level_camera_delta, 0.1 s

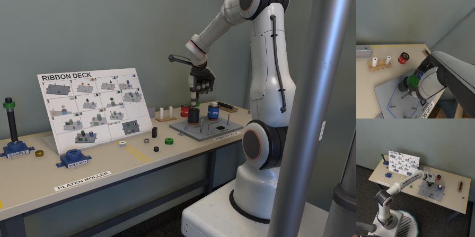R 98 323 1226, 0 100 1, 27 -1 96, 24, tips 22 35 176, 22 96 178, 9 64 89, -15 60 80, -31 60 72. Base. Camera 450, 2 32 95, 100 -5 0

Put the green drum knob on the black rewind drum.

R499505499499499500485t501515497i501485496m500500500r500500500l501500500 B500500500
